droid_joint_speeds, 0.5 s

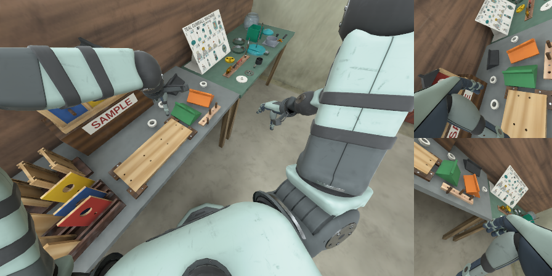R joints 149 10 -54 130 -45 6 -40, 389 -398 978, 0 0 -100, 100 0 0, 81, tips 13 -10 103, 18 89 104, 3 90 105, -11 90 102. L joints 140 -2 51 93 50 -11 5, 539 -10 1065, 0 0 -100, -100 0 0, 81, tips 13 11 103, 20 -89 104, 5 -89 105, -9 -33 61. Torso joints 726. Base. Camera 116 -25 1445, 50 -19 -85, -35 -94 0

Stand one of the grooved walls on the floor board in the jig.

[-0.01, 0.05, 0.04, -0.04, -0.06, -0.04, -0.12, 0.12, 0.000, 0.019, 0.002, 0.000, -0.018, 0.003, 0.000, -0.020, 0.000, 0.000, -0.020, 0.000, 0.02, 0.15, -0.07, 0.16, -0.08, 0.11, -0.13, 0.14, 0.000, -0.017, 0.002, 0.001, 0.025, 0.002, 0.001, 0.020, 0.000, 0.000, 0.000, -0.005, 0.000, 0.000, 0.000, 0.000]
